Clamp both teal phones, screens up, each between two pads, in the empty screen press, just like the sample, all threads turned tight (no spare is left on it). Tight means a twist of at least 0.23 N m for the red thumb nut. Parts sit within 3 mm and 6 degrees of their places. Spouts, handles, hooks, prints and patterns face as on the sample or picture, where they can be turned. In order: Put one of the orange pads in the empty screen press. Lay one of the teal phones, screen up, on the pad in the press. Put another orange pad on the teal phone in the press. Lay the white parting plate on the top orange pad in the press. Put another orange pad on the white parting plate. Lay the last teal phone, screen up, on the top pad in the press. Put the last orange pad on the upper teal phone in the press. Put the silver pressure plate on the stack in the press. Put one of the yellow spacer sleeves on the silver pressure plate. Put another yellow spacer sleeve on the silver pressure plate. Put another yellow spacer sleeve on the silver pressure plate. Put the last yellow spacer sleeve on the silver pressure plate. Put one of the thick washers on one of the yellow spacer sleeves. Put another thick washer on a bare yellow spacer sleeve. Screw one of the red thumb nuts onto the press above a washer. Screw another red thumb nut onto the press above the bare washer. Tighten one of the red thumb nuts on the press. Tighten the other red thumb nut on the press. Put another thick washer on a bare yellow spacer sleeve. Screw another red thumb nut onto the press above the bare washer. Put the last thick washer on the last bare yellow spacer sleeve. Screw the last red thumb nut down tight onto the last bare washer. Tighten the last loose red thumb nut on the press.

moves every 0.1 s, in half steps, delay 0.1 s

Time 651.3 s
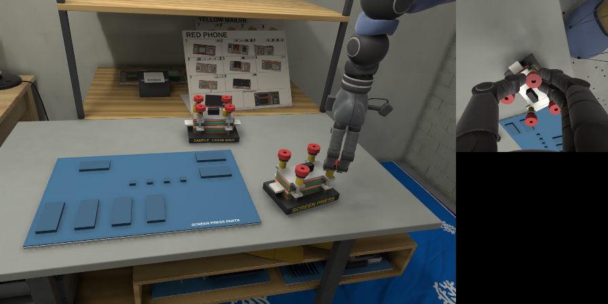C531 R571599414500600500474500404019t500479675i515519677m485522677e670476434

R498498499500538500500m500475490e501500498
R496498500501530498500
R496498500503520499500
R496498500502514501500i500484493m500473489
R499498497500496500500
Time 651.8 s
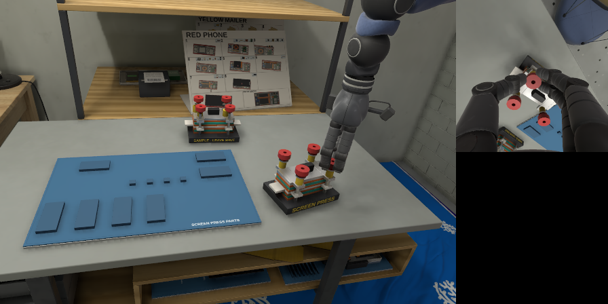C531 R571599413500600500449500414018t500480675i515516677m485523678e669475434

hold
hold
hold
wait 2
R498498499500502500500
R498498499500508500500
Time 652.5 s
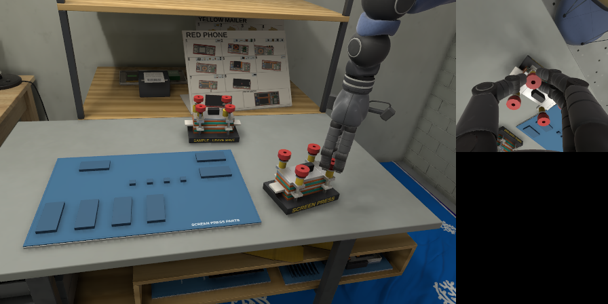C531 R571599413500600500451500413017t500480675i515516677m485523678e670476434

R499498497500514500500
R499498497501516498500
R499498497501514498500
hold
hold
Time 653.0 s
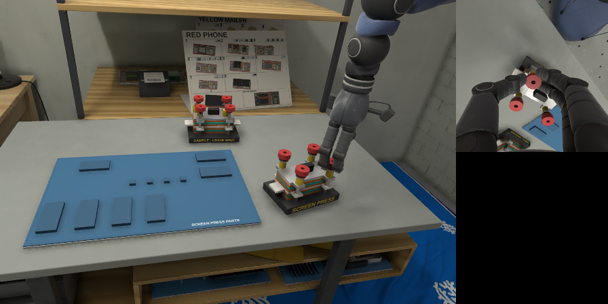C531 R571599413501600499442500418017t500480675i515516676m485524678e670476434

R498498499500504500500
R498500499500506500500
R498500499502510501500
R499500497503512499500
R499500497501510498500t500526488i500486494m500471488
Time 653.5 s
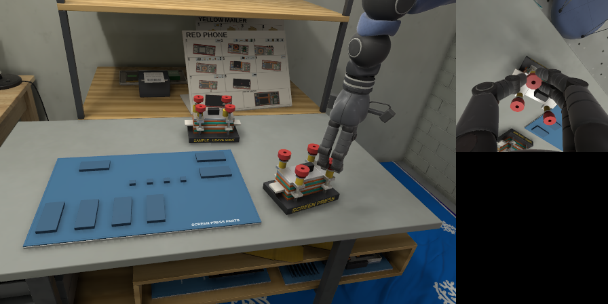C531 R571599413500600500439500421017t500480675i515515676m485524678e670477434

hold
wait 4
R498498499t500514495i500493498m500485495
R498496499500500500500t500501500i500499500m500499500e504498497
R498494499t500499500i500501500m500501500
R498494499500496500500t500497500i500502500m500502500
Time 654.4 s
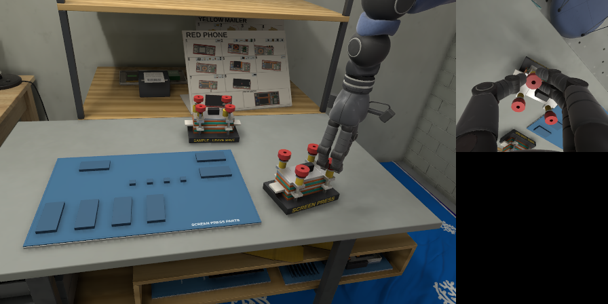C531 R572599413500600499437500422020t500479676i515516677m485525678e670476434

R498494499500484500500t500497499i500503499m500503499
R498496499502470501500t500497499i500503499
R499496497502458501500t500498500i500503499m500502500
R499496497501454498500m500500501e500500500
R497498496501468498500m500499500
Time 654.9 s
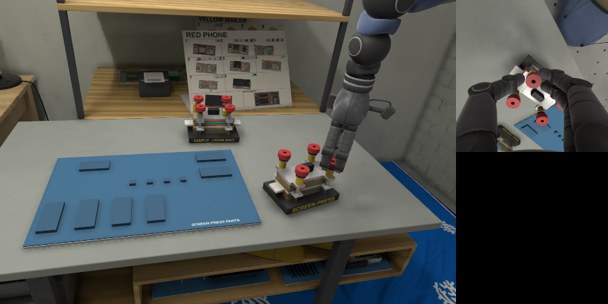C531 R571598414500600500457500410028t500475675i515521676m485529678e670476434

R497498496t500498501i500504501m500499500
Rt500497501i500505502
Rt500497501i500505502
Rt500502501i500498501m500496500
Ri500496500m500495500
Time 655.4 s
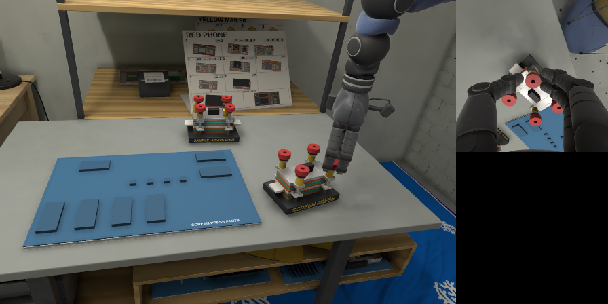C531 R571598414501600500467500406033t500472676i515526678m485528678e669475434

R497498498t500504500i500495500m500495500
Rt500505500i500495500m500495500
R498496499500502500500t500505500i500496500m500500501
R499496497t500499500i500495500m500501500
R499498497500502500500t500506498i500496499m500494498
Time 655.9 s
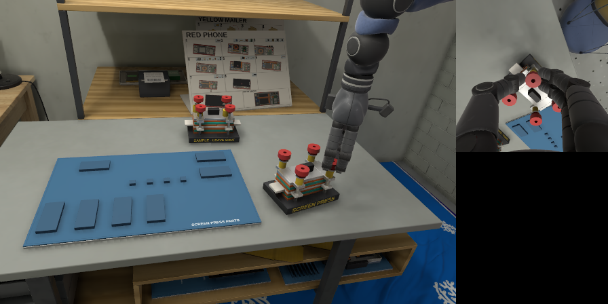C531 R571598414501600500466500406023t500477677i515521678m485524679e669475434

R499498497500506500500t500518493i500487495m500484494
R499498497500512500500t500523490i500484493m500482493
R499496497500516500500
R499496497500518500500t500522491i500483494m500481494
R499496497500518500500t500525489i500481493m500479493e508500498
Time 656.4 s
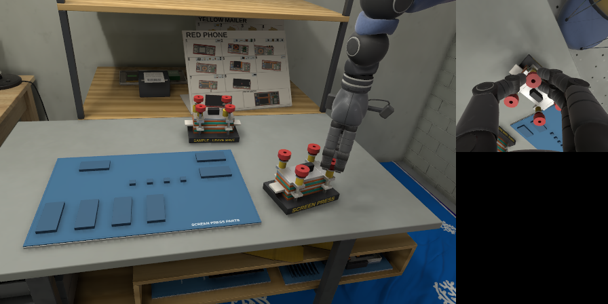C531 R571598414501600499457500410019t500479676i515519677m485523678e669476434

R499498497500516500500t500527487i500479491m500476491
R499498497502510501500t500529485i500478490m500474489
Rm500474490
Ri500479491
Rt500529486
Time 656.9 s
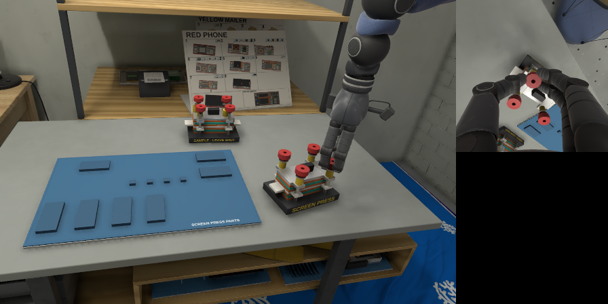C531 R571599414500600500450500414018t500480676i515517677m485522678e670476434

R499496497501502498500
R499496497501506498500
R499498497500514500500
R499498497500524500500
R499498497500534500500
R499498497500538500500
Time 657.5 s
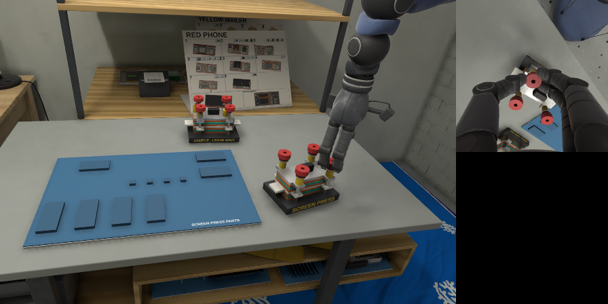C531 R571599414500600499442500419017t500480676i515517677m485523678e670476434

R497498496500540500500e503502499
R497498496501540498500
R499498497500488500500
Ri500484493m500472489
hold
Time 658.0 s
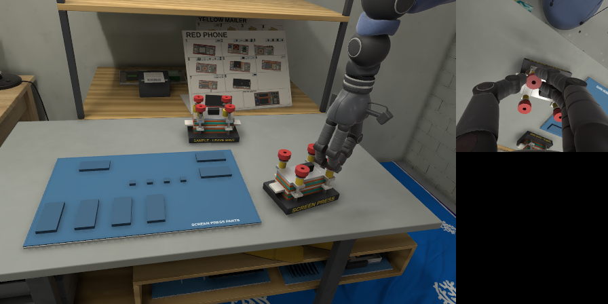C531 R572599413500600499427500432016t500480676i515514677m485523678e670476434

hold
hold
hold
R498498499500502500500
R498498499500506500500
R499498497501512498500
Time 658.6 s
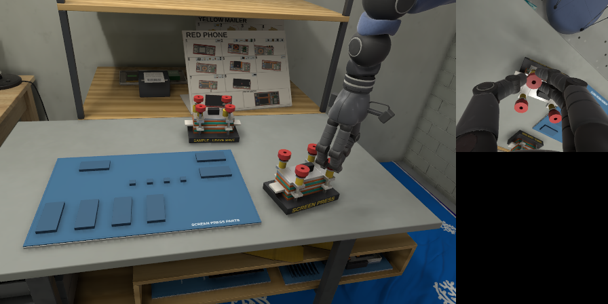C531 R572599413500600499430499429017t500480676i515515677m485523678e671477434

R499498497501512498500
R497498498500510500500
R498498499500510500500
R498498499500510500500
hold
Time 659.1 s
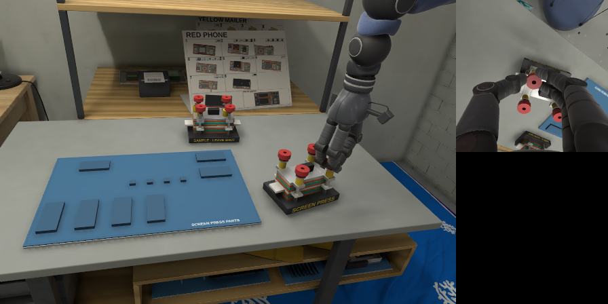C531 R572599413500600499423499436016t500480676i515515677m485524678e671477434

hold
R498498499503504499500
hold
R498498499500508500500
R498500499500512500500
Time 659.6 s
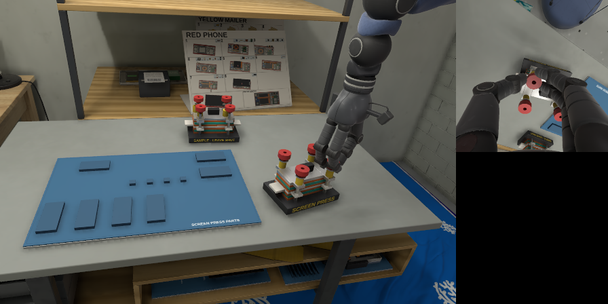C531 R572599413500600499422500438016t500480676i515514677m485524678e671477434

R498500499500512500500
R498498499501508498500i500485493m500471488
R497498501501506498500
hold
hold
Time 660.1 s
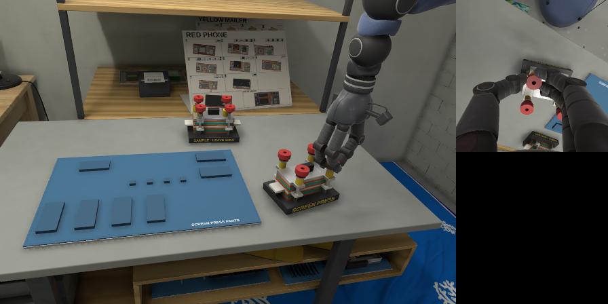C531 R572599413500600499418500443016t500480675i515513676m485524678e671477434

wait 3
Rt500514494i500493497m500484495
R497496501500500500500t500501500i500499500m500499500
R497496501500498500500t500499500i500501500m500501500
R497494501500496500500t500498500i500503500m500502500
R497494501502484501500t500497500i500504500m500503500
R497496501502468501500t500494500i500511500m500505500e502498497
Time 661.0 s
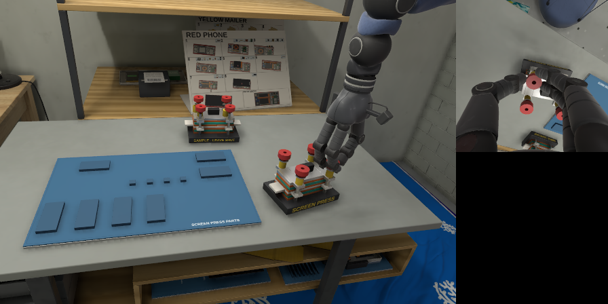C531 R572598413500600499419499441021t500477676i515516677m485527679e671478434

R497496501501456498500t500492500i500512500m500504499
R497496498501454498500t500495500i500513500m500500499
R497498496500470500500i500506501
Ri500501501m500498500
Ri500498501
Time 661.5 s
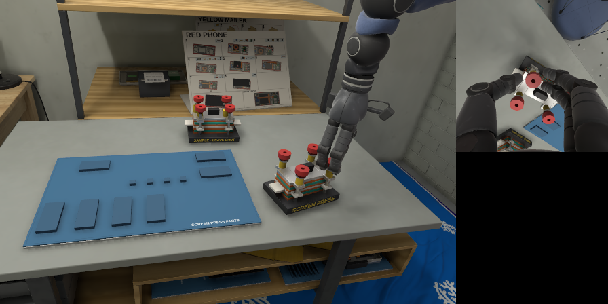C531 R571598414500600499442499419037t500470676i515530677m485529678e670477434

hold
Rt500503500i500497500m500496500
Rt500504500i500495500m500495500
Ri500495500m500495500
Rt500504500i500495500m500495500
R498496499t500504501i500495500m500501500
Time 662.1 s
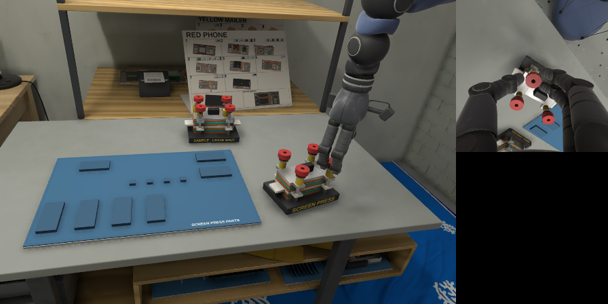C531 R571598413500600499442499419029t500474676i515525678m485525678e670477434

Ri500495500m500501500
R499498497500504500500t500504500i500495500
R500498496500508500500t500502500i500500499
R499498497500512500500t500509497i500493498m500492498
R499498497500514500500t500516494i500489496m500487496
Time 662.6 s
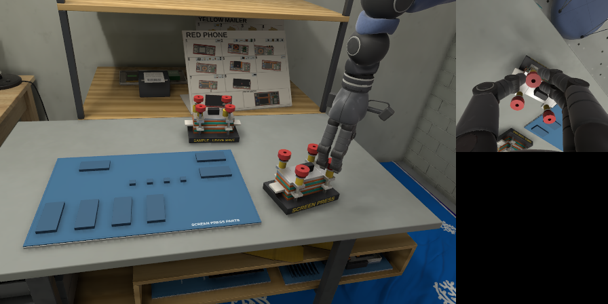C531 R571598414500600499439499421023t500478677i515520678m485526678e670477434

R499498497500516500500i500488496
R500498496502518501500t500517493i500487495m500488496
R500498496502516501500t500519491i500485494m500486495e505500496
R499498497500510500500t500522489i500483493m500483494
Rt500525488i500481492m500481493
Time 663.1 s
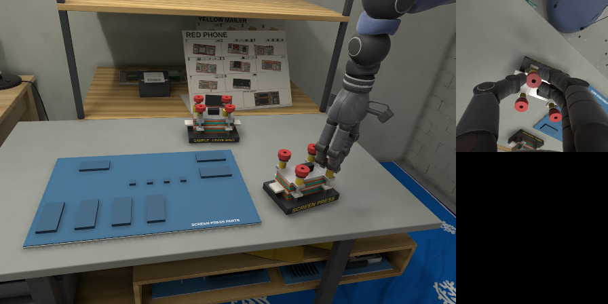C531 R571599414500600499429499430018t500480676i515518677m485523678e671477434

Rt500528486i500479491m500479492
Rt500529485i500478490m500478491
hold
R499498497501504498500i500478491
R499498497501506498500
R500498496500510500500
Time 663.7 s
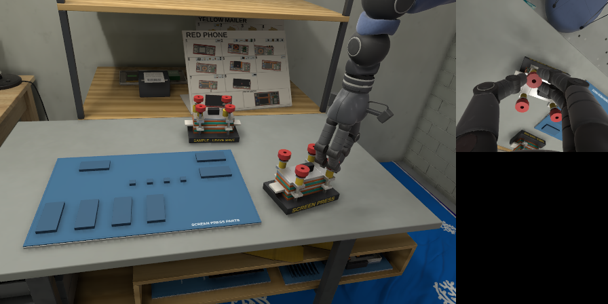C531 R571599414500600499428499431017t500480676i515518677m485522677e670477434

R500498496500512500500
R499498497500510500500
hold
hold
hold
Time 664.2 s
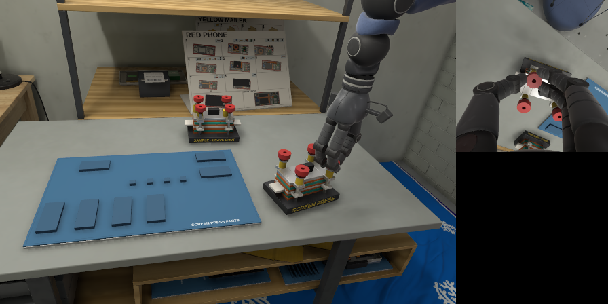C531 R571599414500600499425499434017t500480676i515518677m485522677e670477434

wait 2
Rt500515494i500489496m500488496
R497496496t500499500i500499500m500499500
R497494496t500499500i500501500m500501500
R499494497t500498500i500503500m500503500
R499492497502492501500t500498500i500504500m500504500
R499488497502478501500t500493500i500509500m500507500
R499480497501458498500t500492500i500510500
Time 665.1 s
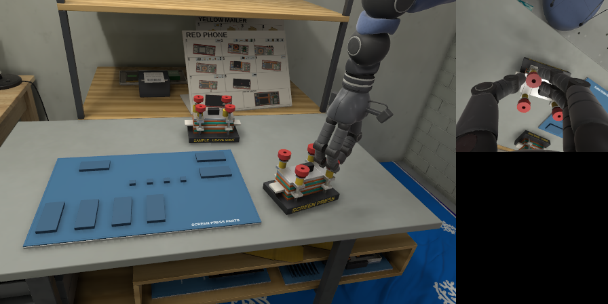C531 R571598413500600499425499433024t500476676i515521678m485526678e671477434

R499474497501438498500t500494500i500507500m500502500e504486493
R495470497501422498500t500498500e501482494
R491472500500416500500e497484494
R484480500500414500500
R478488502501414498500
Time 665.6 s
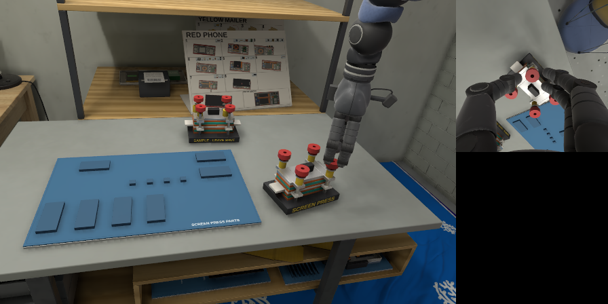C531 R570592414501600499473500404038t500469676i515530678m485530678e670472433

R474494502501414498500e473494508
R474496502500414500500e477490503
R477498501500414500500e482492504
R478498499500414500500e484494505
R477498501500414500500e481496505
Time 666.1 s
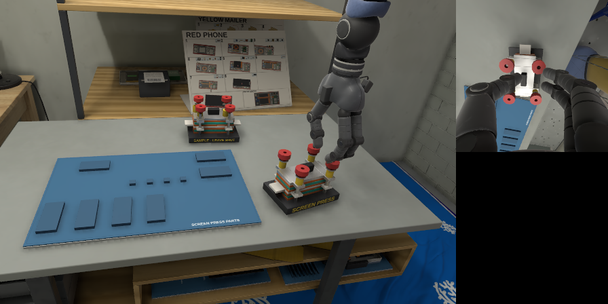C531 R564591415501600500549499413038t500469676i515530678m485530678e663469434

R477498501500414500500e484498505
R477496501502412501500e485498503
R478496502502414501500e485498503
R478496502500414500500e485496503
R477498501500412500500e480496503
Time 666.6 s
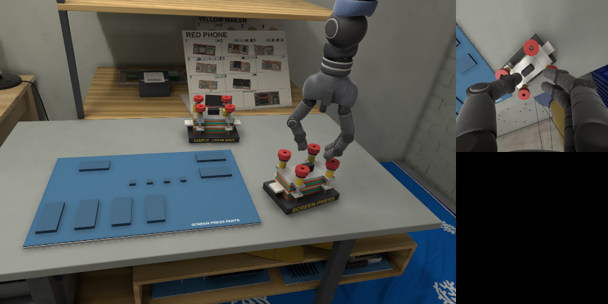C531 R558591416501600501596499474038t500469676i515530678m485530678e656466435

R477498501500414500500e483496502
R477496501500414500500e483496502
R477498501500414500500e482498504
R474498502500414500500e482496504
R474498502500414500500e478496502
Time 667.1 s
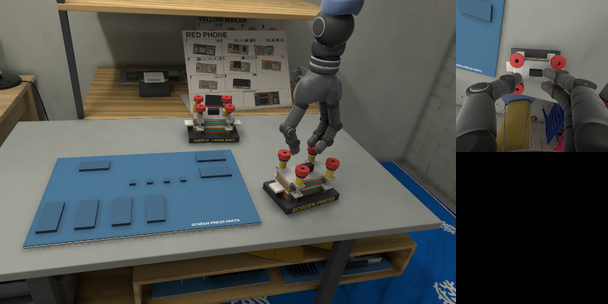C531 R552591417501600500587499550038t500469676i515530678m485530678e650464436

R472496501500414500500e478494502
R471496502500418500500e476494502
R474496502500424500500e474496502
R477498501500436500500e478496502
R479496500500450500500
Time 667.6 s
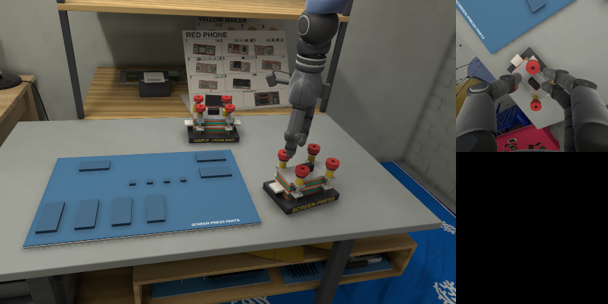C531 R545591418501600500529500596038t500469676i515530678m485530678e642461436

R484496500500468500500
R491498500500482500500
R497498498502492501500
R499498497502496501500
R499496497
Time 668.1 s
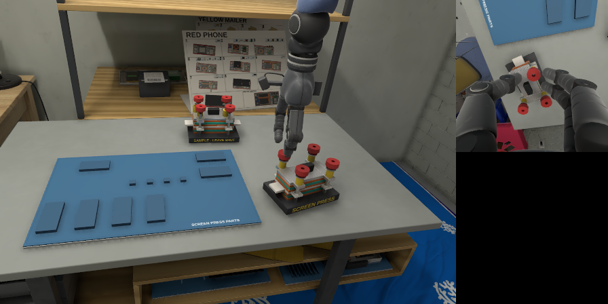C531 R542591419500600500501500600038t500469676i515530678m485530678e638460436

hold
hold
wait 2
R501506498
R503514499
R503524499
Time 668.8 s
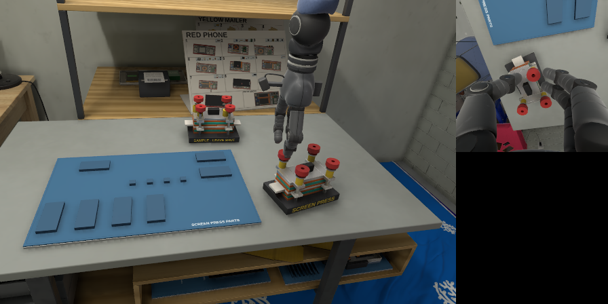C531 R542592419500600500501500600038t500469676i515530678m485530678e638460437

R501526498
R499522497
R499514497
hold
hold
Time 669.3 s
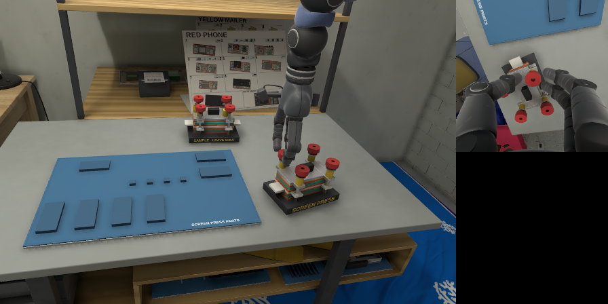C531 R542598419500600500501500600038t500469676i515530678m485530678e637464438

hold
Rt500505500i500496500m500496500
hold
R499498497500502500500m500496500
Rt500504500i500496500m500496500
R499498497500504500500t500504500m500496500
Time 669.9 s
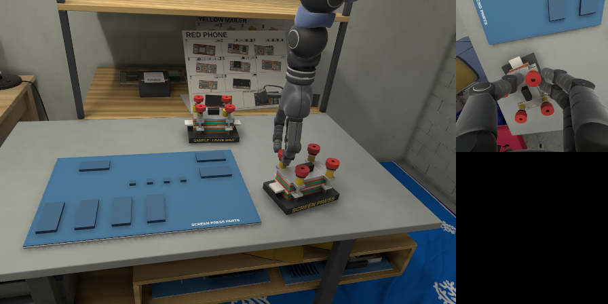C531 R542598419500600500501500600030t500474676i515526677m485526678e637464438

R499496497500506500500t500504500i500496500m500496500
R499496497500516500500t500504500i500496500m500496500e501498498
R497498498500528500500t500499500m500496500
R497498498500534500500i500501500m500495500
R498498499500538500500t500507498i500497499m500496499
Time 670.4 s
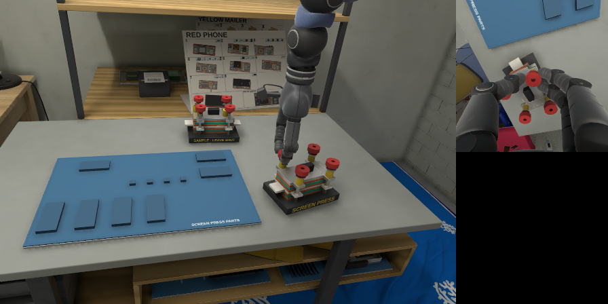C531 R542598419500600500513500599022t500477677i515522678m485521678e637464438

R499498497500538500500t500519493i500489496m500488495
R499500497502542501500t500522492i500487496m500486495
R498498499502558501500t500522491i500486495m500485494e505510503
R498498499500576500500t500524489i500484494m500482493
R497498501500584500500t500526488i500482493m500480492e504512505
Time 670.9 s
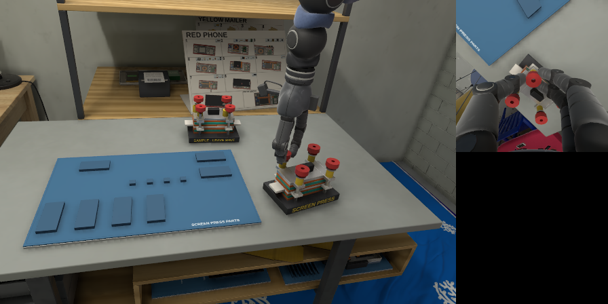C531 R542598419500600500551500586020t500478676i515521677m485521678e637466439

R497498501500580500500
R498498499500552500500t500523490i500484495m500482493
Rt500526488i500482494m500480492
Rt500529486i500480492m500477490
R501498498502500501500t500530485i500479491m500476490
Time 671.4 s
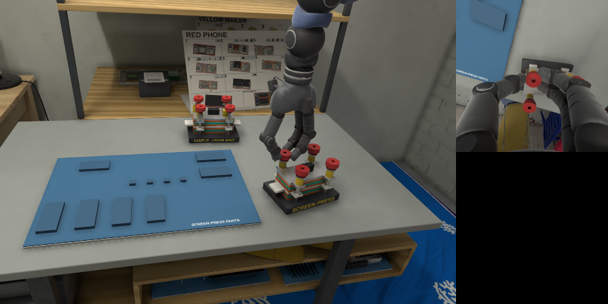C531 R541598419501600500587499549019t500479676i515520677m485521678e637468440

hold
Ri500479492
hold
R498498499500506500500
R498498499500514500500
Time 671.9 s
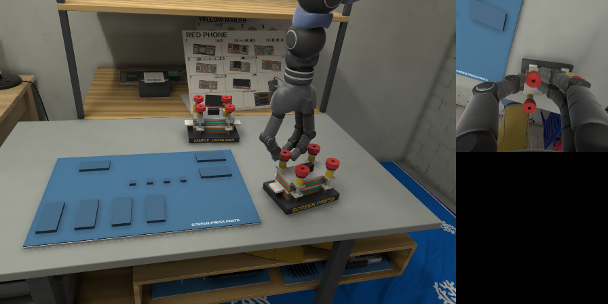C531 R541598419500600501587499549019t500479676i515520677m485520678e637468440

R500498500500524500500
R500498500500532500500e506504501
R500498500500538500500
R500498500502538501500
R500498500502538501500
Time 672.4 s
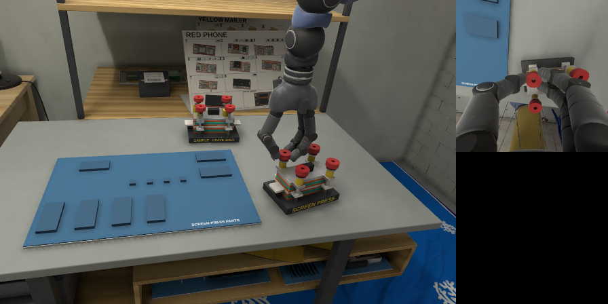C531 R541598420501600500596499528019t500479676i515520677m485520678e637468440

R500498500500538500500
R500498500499538502500e511506501
R500498500501538503500
R501498498502538501500
R501498498500538500500
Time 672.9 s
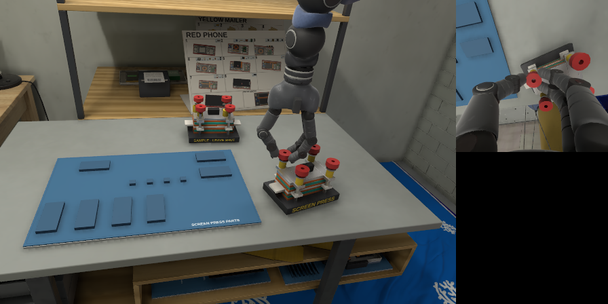C531 R541599420500600500600500494018t500479676i515520677m485521678e638469440

R500498500500538500500
R500498500500538500500
R501498498502538501500e506506501
R501498498502538501500
R501498498502538501500
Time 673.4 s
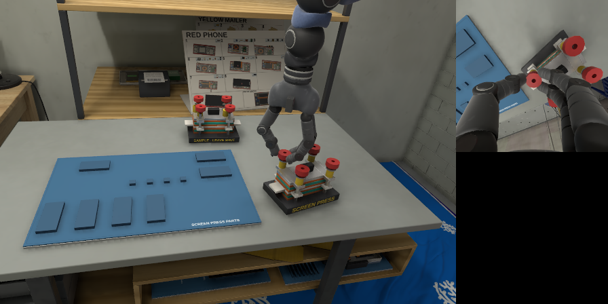C531 R542599420501600500592499461018t500479676i515520677m485521678e638471441

R500498500500540500500
R501498498500540500500
R501498498502536501500e506506501
R499498497502528501500
R499498497500520500500
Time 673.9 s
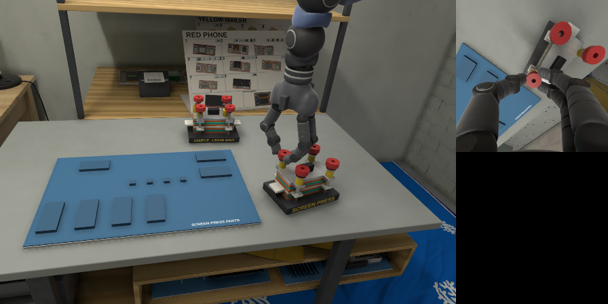C531 R542599420501600500574500433019t500479676i515520677m485521678e639472441

R499496497500492500500
hold
hold
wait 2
R499498497
R499498497502504501500t500529486m500475489
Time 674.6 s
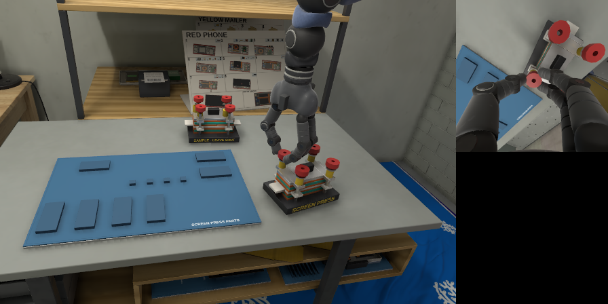C531 R542599420501600500574499433018t500479676i515520677m485521678e639472441

R501498498502510501500
R501498498500512500500
R499498497500512500500
R499498497500510500500
R499498497502510501500
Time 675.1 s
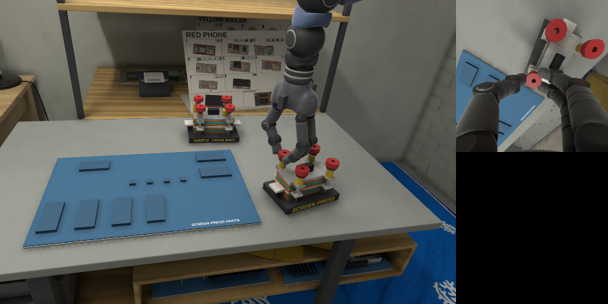C531 R542599420501600500569499428019t500479676i515520677m485521678e639473441

R499498497502510501500
hold
hold
R499500497500504500500
R499500497500506500500
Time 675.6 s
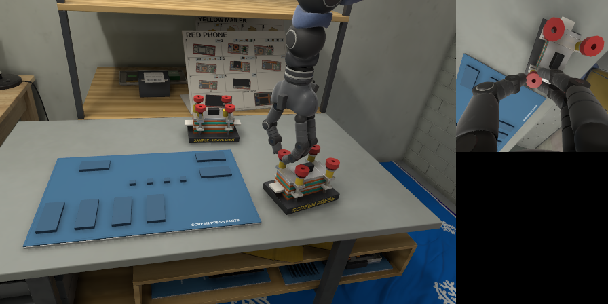C531 R542599420501600500566500425019t500479676i515520677m485521678e639473441

R499500497500510500500
R499500497502514501500
hold
hold
hold
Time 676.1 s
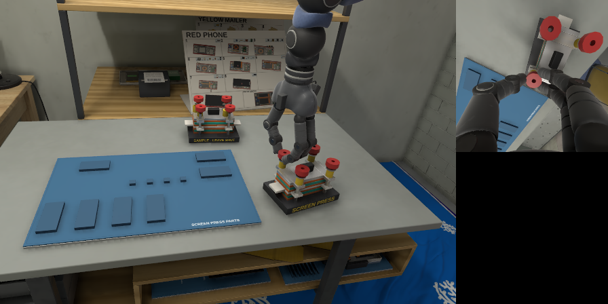C531 R542599420501600500562500421019t500479676i515520677m485521678e639473441

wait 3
R499500497500488500500e503498499
R499500497500472500500
R497500496500464500500
R499500497502464501500
R499498497502466501500
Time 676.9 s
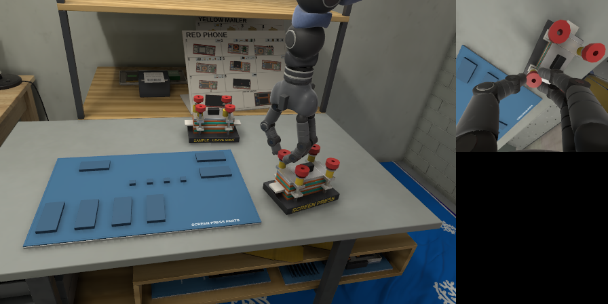C531 R542599420501600500576499435018t500480676i515520677m485520677e639472441

R499498497500468500500
R501498498501468498500e500496500
R501498498501468498500
R501498498500468500500
R501498498500468500500
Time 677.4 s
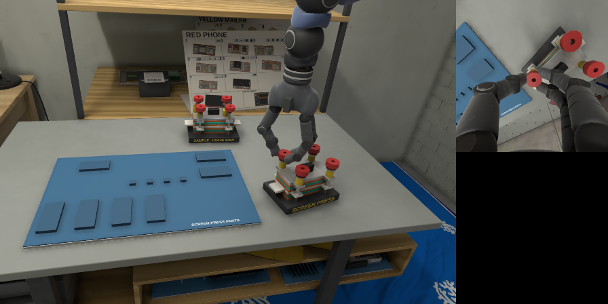C531 R541599420501600500591499459017t500480676i515520677m485519677e638471441

R501498498502468501500
R500498500500468500500e505498498
R500498500500468500500
R500498500500468500500
R500498500500466500500
